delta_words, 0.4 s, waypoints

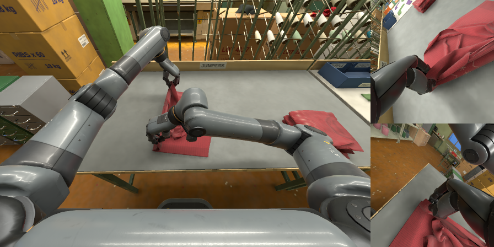R -102 425 238, -13 99 0, -99 -13 -1, 0, tips 16 45 120, 24 57 124, 6 57 124, -13 51 121. L -82 409 560, -21 98 1, -98 -21 5, 0, tips 18 -48 120, 25 -59 125, 6 -55 124, -13 -50 121. Base. Head 0 53. Camera 482, 0 80 60, 100 0 0

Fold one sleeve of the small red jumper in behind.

R right 9 down 9 near 2 tipleft 1t505528484i498479490m500489495r500500500 L right 10 down 14 away 1 ccw 2 tipleft 2t505474485i498525489m500511494r500500500 B500500500
